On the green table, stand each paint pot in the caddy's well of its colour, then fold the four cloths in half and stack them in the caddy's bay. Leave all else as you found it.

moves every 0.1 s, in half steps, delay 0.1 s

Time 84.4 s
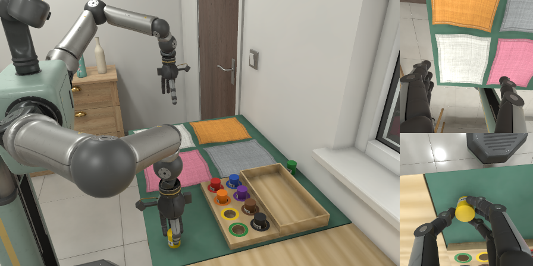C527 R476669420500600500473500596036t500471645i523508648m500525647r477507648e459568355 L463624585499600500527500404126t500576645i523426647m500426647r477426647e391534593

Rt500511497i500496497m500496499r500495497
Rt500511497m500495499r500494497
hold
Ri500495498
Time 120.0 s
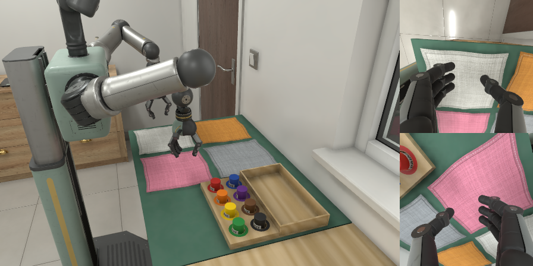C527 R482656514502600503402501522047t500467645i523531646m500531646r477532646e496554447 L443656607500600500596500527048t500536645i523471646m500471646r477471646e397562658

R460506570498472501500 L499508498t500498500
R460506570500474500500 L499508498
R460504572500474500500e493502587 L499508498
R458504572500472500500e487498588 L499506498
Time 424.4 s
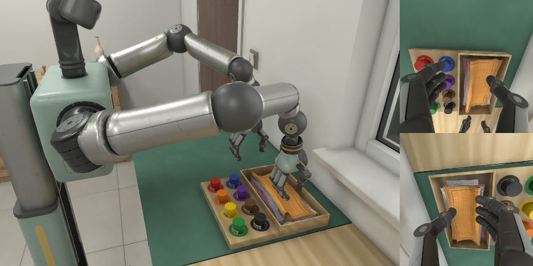C527 R567651445511599503404511473035t500472645i523525647m500525646r477525647e514557388 L540644493505600501596495526080t500549645i523452647m500452646r477453647e479552535

R508520508501500496500t500504500i500498500m500498500r500498500
R505520505t500510497i500495499m500495499r500495499
R501520504501500498500t500502500i500498500m500498500r500499500
R501518504t500504499i500497500m500498500r500497500
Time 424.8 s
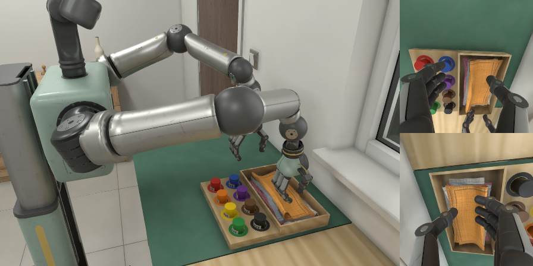C527 R570656447513599504405513473031t500475645i523524646m500524646r477524646e515560390 L540644493505600501596495526080t500549645i523452647m500452646r477453647e479552535

R495516503501500498500t500498501i500500501m500500501r500501500
R491514502t500498501i500501500
R488512499i500501500r500501500
R488512497
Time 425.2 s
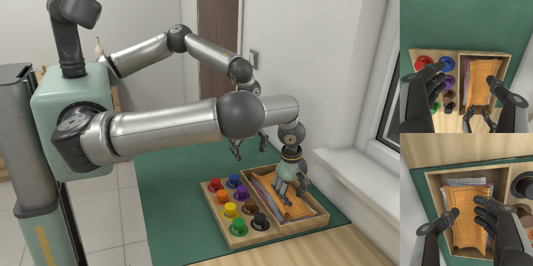C527 R569661448514599504405515473028t500477645i523522647m500523647r477523646e516563390 L540644493505600501596495526080t500549645i523452647m500452646r477453647e479552535

R488510497
R486508498
R484506498
R485506496
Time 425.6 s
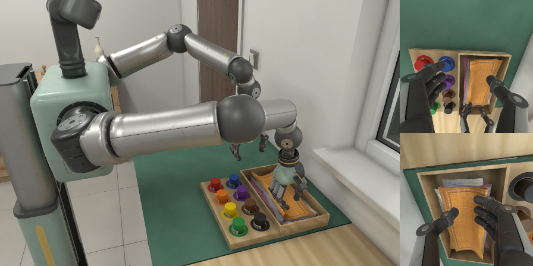C527 R567663447514599504405515473029t500476645i523523647m500523647r477523646e516564389 L540644493505600501596495526080t500549645i523452647m500452646r477453647e479552535

R486506496
R486506498
R486506498
R488506499
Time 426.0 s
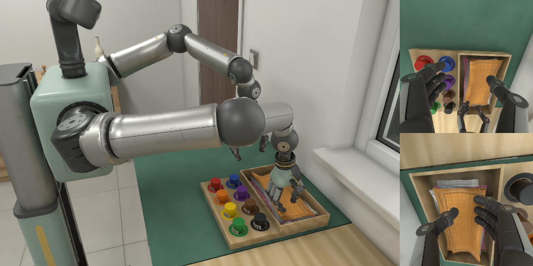C527 R565665446514599504405515474029t500476645i523523647m500523647r477523646e516565387 L540644493505600501596495526080t500549645i523452647m500452646r477453647e479552535

R490504499
R492502500
hold
hold
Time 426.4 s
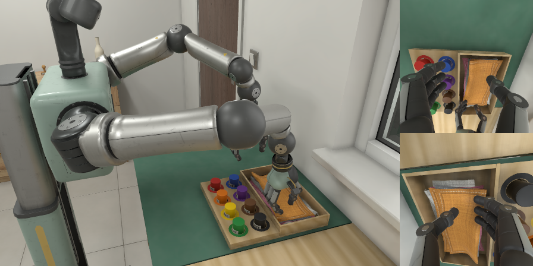C527 R563666446514599504405515474029t500476645i523523647m500523647r477523646e516565386 L540644493505600501596495526080t500549645i523452647m500452646r477453647e479552535

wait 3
R496494499
R496490499
R498486501
R498482501499502498500e499488510
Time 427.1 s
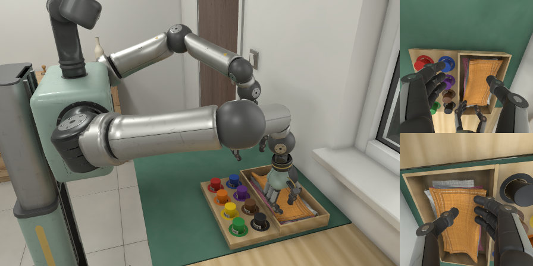C527 R563665445514599504405515473029t500476645i523523647m500523647r477523646e515565385 L540645493505600501596495526080t500549645i523452647m500452646r477453647e479552535

R496480501
R496478499500500500500t500498500i500502500m500502500r500502500
R495472495499500502500t500495500i500505500m500505500r500505500
R497466489499500504500t500491500i500508500m500509500r500508500
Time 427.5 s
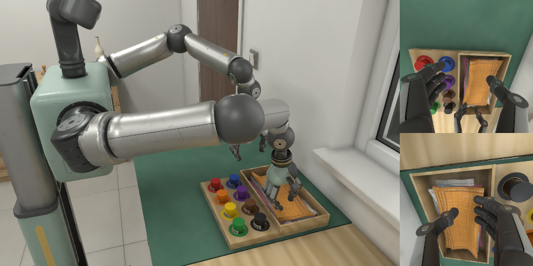C527 R563662446515599504405515474030t500475645i523523647m500523647r477523646e515562385 L540644493505600501596495526080t500549645i523452647m500452646r477453647e479552535

R495460486498500506500t500489500i500511500m500511500r500510500
R496458484498500506500t500499500i500501500m500500499r500500501
R494458482498500506500t500499500i500501500m500500499r500501500
R494458478498500506500t500497500i500502500m500502500r500503500
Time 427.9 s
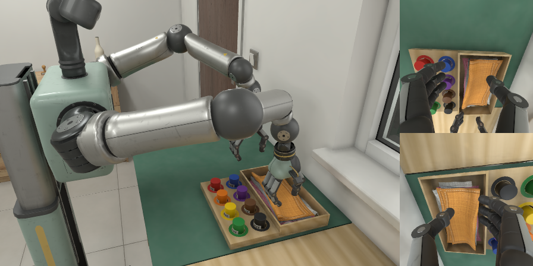C527 R562654442511599503404512474047t500467645i523532647m500532647r477531647e513558383 L540644493505600501596495526080t500549645i523452647m500452646r477453647e479552535

R495458472498500506500t500492500i500507500m500508500r500508500
R496458470497500505500t500489500i500510500m500511500r500510500
R494466476t500488500i500512500m500512500r500511500
R496476484499500504500t500488500i500512500m500512500r500512500
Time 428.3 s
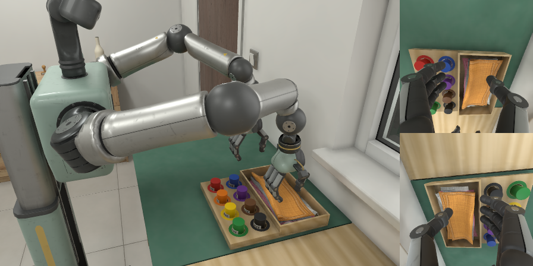C527 R561645436507600502404507474056t500463645i523536647m500536647r477536647e511554380 L540644493505600501596495526080t500549645i523452647m500452646r477453647e479552535

R496486493t500487500i500512500m500512500r500512500
Rt500487500i500512500m500512500r500512500
Rt500488500i500511500m500511500r500511500
Ri500508500
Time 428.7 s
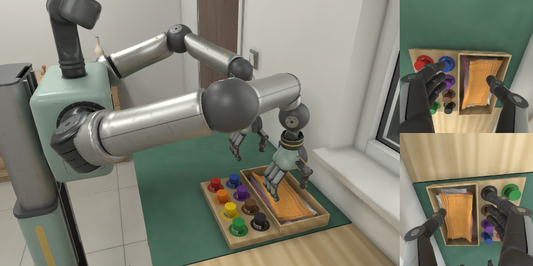C527 R561642434505600501404505474084t500449645i523550647m500550647r477550647e510552379 L540645493505600501596495526080t500549645i523452647m500452646r477453647e479552535

hold
hold
hold
R498492493m500501500 L494492509
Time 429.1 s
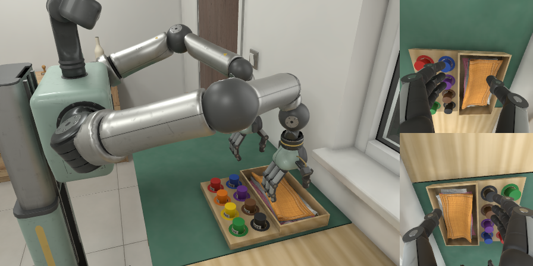C527 R561642434505600501404505474098t500442645i523558647m500557647r477557647e510552379 L540644493505600501596495526080t500549645i523452647m500452646r477453647e479552535

R497484487t500498500r500501500 L489482518t500502500i500498500m500499500r500498500
R496476478t500495500i500504500m500505500r500505500 L484472529t500505500i500495500m500496500r500495500
R495472474t500492500i500508500m500508500r500508500e489484487 L480468534t500509500i500492500m500492500r500492500
R496470470t500489500i500511500m500510500r500511500e487480488 L479466538t500511500i500490500m500490500r500489500
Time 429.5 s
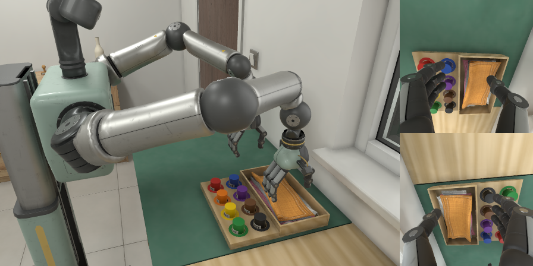C527 R561639431505600501404505474101t500440645i523558647m500559647r477558647e509551376 L539641496505600501596495526082t500550645i523451647m500451647r477451647e477549539

R496470470t500490500i500510500m500510500r500510500e486478490 L478466537t500512500i500489500m500488500r500488500e477472523
R494470469t500491500i500509500m500508500r500509500e484476490 L475468539t500513500i500488499m500488500r500488499e473464522
R490472468m500506500e485480486 L472470542502498501500t500513500i500488499m500489500r500489499e472470528
R487476465t500496500 L465476545t500513500i500488500m500489500r500491500e471480538
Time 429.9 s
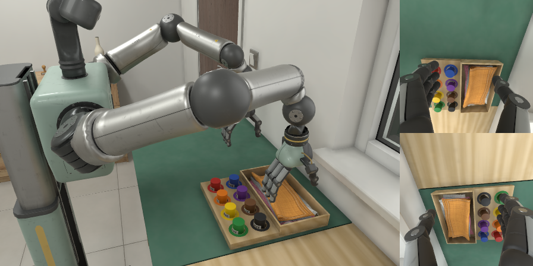C527 R560633424505600501404505474125t500428645i523572647m500571647r477572647e505546372 L534634505505600501596495526108t500563645i523438647m500438647r477438647e471543546

R485480463m500501500 L460480547500500500500t500507500i500492500m500492500r500492500
R485482465 L458482547t500505499i500496500
R485480465 L457482546
R485480465 L456480548
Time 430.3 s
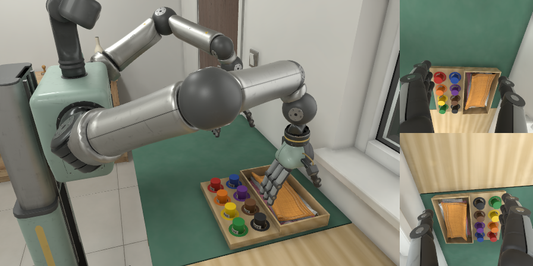C527 R558629416505600502404505474126t500424645i523574647m500574647r477574647e501544365 L527630514505600501596495527126t500574645i523426647m500426647r477427647e464539556

R484480467 L459480545
R487484472e487492488 L467486537t500501500
R491488479e489488495 L476490527
R494494490 L488494515
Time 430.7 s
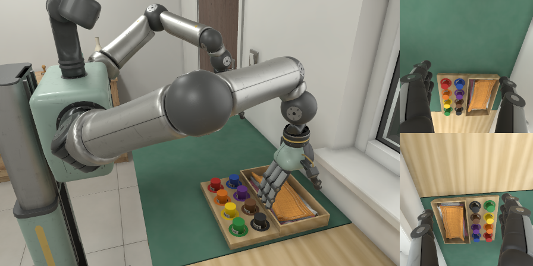C527 R555625409505600502404505474126t500424645i523574647m500574647r477574647e496543359 L518626524505600501596494527126t500576645i523426647m500426647r477426647e456537565

hold
hold
hold
L496498501
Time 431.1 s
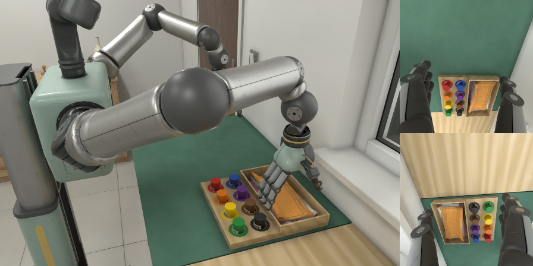C527 R554625408505600501404505474126t500424645i523574647m500574647r477574647e495542359 L517626525505600501596495527126t500576645i523426647m500426647r477426647e454537566

hold
hold
hold
hold
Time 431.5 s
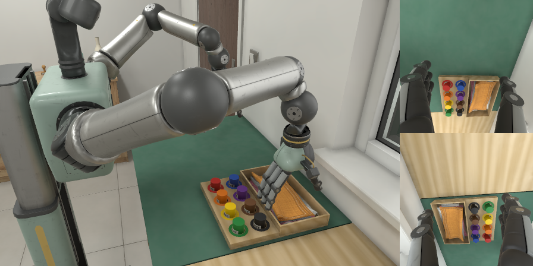C527 R554625408505600501404505474126t500424645i523574647m500574647r477574647e495542359 L517625526505600501596495527126t500576645i523426647m500426647r477426647e454537566

hold
hold
hold
hold
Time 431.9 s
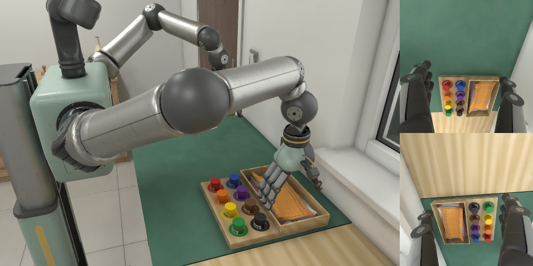C527 R554625408505600501404505474126t500424645i523574647m500574647r477574647e495542359 L517626526505600501596495527126t500576645i523426647m500426647r477426647e454537566

hold
hold
hold
hold
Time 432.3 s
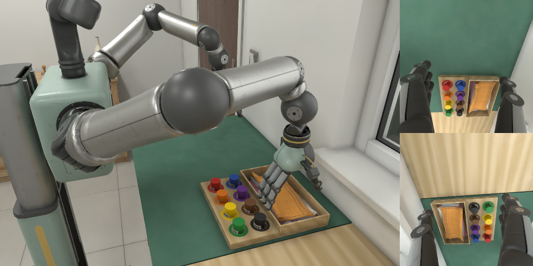C527 R554625408505600501404505474126t500424645i523574647m500574647r477574647e495542359 L517626526505600501596495527126t500576645i523426647m500426647r477426647e454537566

done
